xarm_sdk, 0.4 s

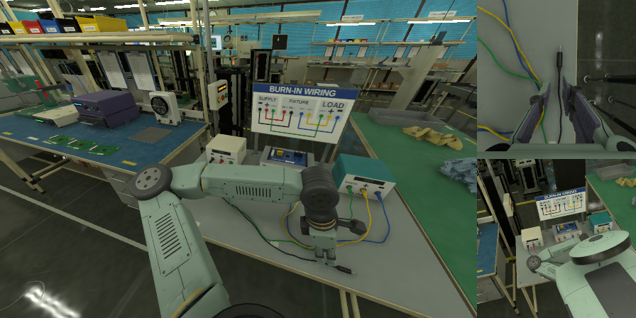R 481 -194 50, -5 -34 -94, -99 16 -1, 22. Base. Camera 243 13 519, 80 12 -58, 15 -99 0
arm.set_servo_cartesian([481.2, -193.7, 49.8, -179.6, -19.8, -99.6])
arm.set_gripper_position(156)
base.move(0.0, 0.0, 0.0)

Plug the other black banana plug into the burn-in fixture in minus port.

arm.set_servo_cartesian([474.4, -200.4, 49.1, -180.0, -20.4, -101.0])
